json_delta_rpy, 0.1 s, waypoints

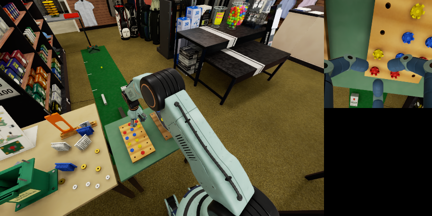R 551 182 76, -1 0 -100, 16 99 0, 34, tips 0 -25 132, 22 12 132, -21 12 133. Base. Camera 45 184 773, 62 -22 -76, -34 -94 0

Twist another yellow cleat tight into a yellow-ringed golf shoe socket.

{"arm": {"position": {"x": -0.4, "y": 1.2, "z": -28.1}, "rotation": {"roll": 0.1, "pitch": 0.1, "yaw": 23.5}, "thumb": {"thumb_x": 0.0, "thumb_y": 0.2, "thumb_z": -0.2}, "index": {"index_x": 0.1, "index_y": 0.1, "index_z": 0.0}, "middle": {"middle_x": 0.5, "middle_y": 0.9, "middle_z": -0.1}}, "base": {"forward": 0.2, "left": 0.0, "turn_left": 0.0}}
